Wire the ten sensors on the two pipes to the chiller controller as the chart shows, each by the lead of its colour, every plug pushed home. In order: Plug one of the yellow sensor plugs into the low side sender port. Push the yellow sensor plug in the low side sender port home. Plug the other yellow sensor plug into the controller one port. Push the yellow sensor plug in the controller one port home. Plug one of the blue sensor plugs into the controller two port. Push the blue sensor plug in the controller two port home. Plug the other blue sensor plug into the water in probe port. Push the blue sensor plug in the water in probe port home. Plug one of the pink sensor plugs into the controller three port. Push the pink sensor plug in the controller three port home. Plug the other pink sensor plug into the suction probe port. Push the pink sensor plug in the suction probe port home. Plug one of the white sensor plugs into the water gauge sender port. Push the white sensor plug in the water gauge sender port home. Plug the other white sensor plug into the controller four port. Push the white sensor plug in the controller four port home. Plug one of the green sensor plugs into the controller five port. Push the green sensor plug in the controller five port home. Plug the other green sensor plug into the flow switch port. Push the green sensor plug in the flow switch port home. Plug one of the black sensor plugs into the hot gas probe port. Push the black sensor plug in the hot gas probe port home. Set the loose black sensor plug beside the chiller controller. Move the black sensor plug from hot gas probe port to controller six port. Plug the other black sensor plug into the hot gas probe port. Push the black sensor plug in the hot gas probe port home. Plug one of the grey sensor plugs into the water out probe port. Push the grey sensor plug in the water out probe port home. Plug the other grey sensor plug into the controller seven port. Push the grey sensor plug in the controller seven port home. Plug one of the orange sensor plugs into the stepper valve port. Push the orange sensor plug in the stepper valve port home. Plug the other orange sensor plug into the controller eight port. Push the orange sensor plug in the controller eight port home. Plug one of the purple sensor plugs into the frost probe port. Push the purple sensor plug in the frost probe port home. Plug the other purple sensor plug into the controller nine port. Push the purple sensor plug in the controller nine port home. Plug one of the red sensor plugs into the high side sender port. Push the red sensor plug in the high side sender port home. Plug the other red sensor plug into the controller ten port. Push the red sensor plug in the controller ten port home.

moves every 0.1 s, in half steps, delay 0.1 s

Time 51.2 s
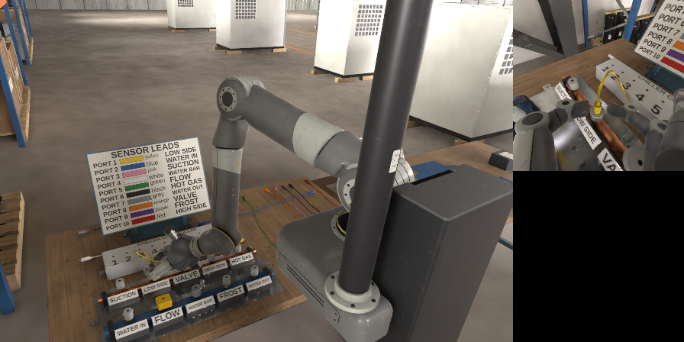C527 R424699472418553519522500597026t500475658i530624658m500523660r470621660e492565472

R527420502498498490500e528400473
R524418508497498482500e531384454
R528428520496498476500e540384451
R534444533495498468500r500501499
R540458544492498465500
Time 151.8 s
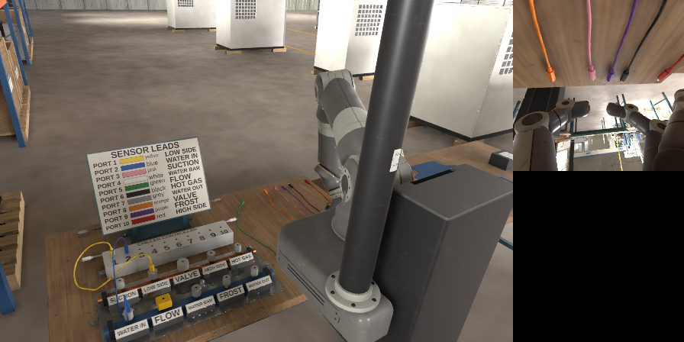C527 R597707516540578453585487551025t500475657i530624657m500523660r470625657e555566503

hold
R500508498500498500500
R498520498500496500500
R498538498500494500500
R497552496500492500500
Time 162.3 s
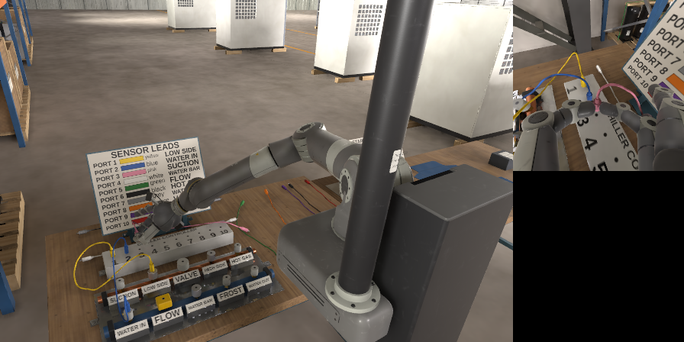C527 R403697504421561498498500600005t500483659i530593677m500511662r470593677e544606503

Ri500500499r500501500
Ri500502499
hold
hold
hold
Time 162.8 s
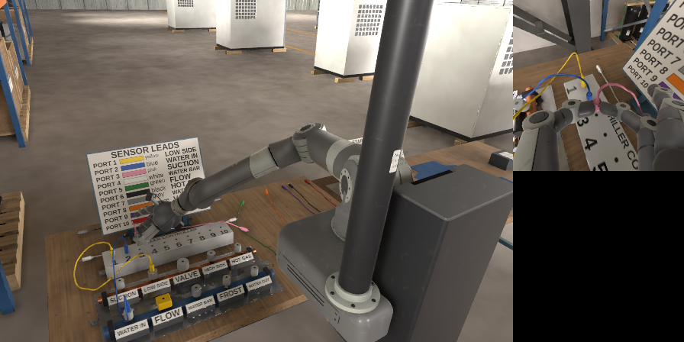C527 R403697504421561498498500600005t500483659i530593677m500511662r470594677e544607503

R500504500500500502500
R502512500499500504500
R502522500499500506500
R502530502499500508500t500510494i500501499r500501499
R502530502499500508500
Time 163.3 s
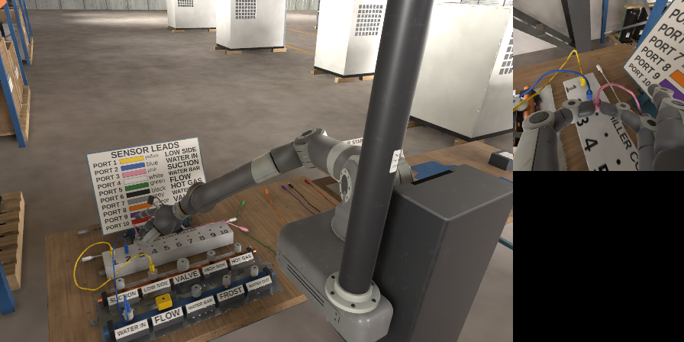C527 R403701504418557498498500600005t500483659i530593677m500512662r470594677e545613502

R502528500499500506500
R500522500
R500518498
R500516500
R502514500
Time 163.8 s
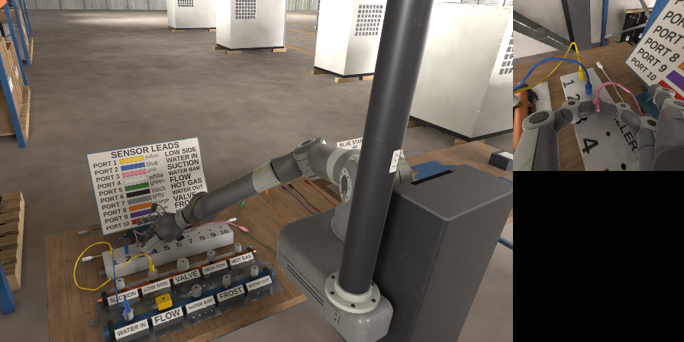C527 R403707504416555498498501600005t500483659i530594676m500512662r470595676e545618500

R502514500t500512493m500481488
R502516500t500513492m500479486
R502514500t500515490m500476484
R502514500t500517489m500474482
Rt500518488m500472480
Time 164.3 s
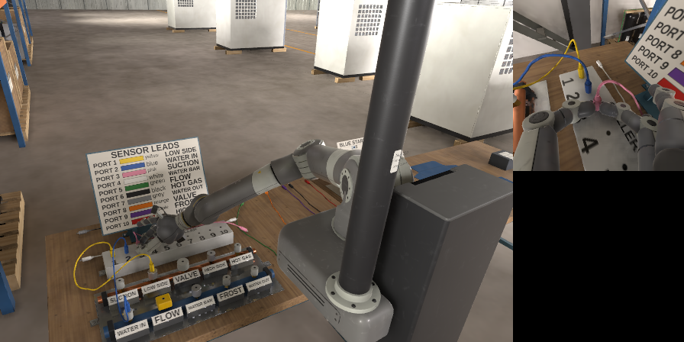C527 R403709504416555498498501600005t500483659i530594676m500512662r470595676e545619500

Rt500519488m500471479
hold
Rt500519487
hold
hold
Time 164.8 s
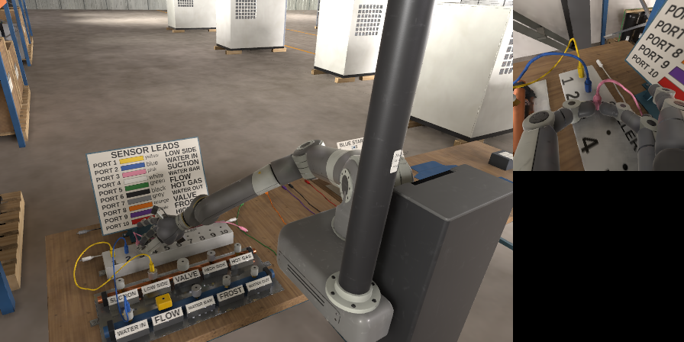C527 R403709504416555498498501600005t500483660i530594676m500511662r470595676e545619500

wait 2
Rt500517488i500503499m500474481r500503499
Rt500509494i500515493m500487490r500513494
Rt500499498i500520488m500502497r500524485
Rt500495500i500521487m500508499r500522486
Rt500494499i500516489m500509499r500516489
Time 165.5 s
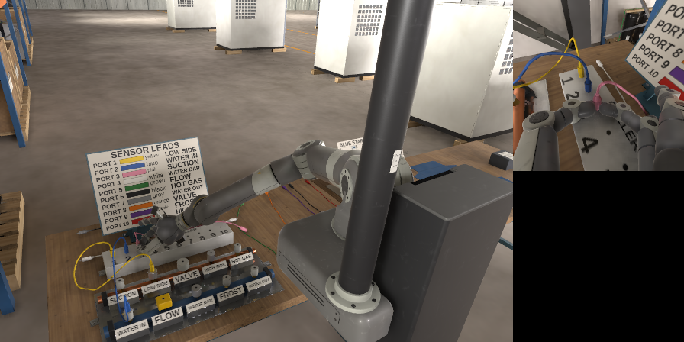C527 R403709504416555498498501600005t500483659i530606670m500512661r470606671e545619500

Ri500511491r500509493
Rt500498499i500506495m500503500r500505495
Ri500504496
Rr500505496
R498498498i500503497r500505496
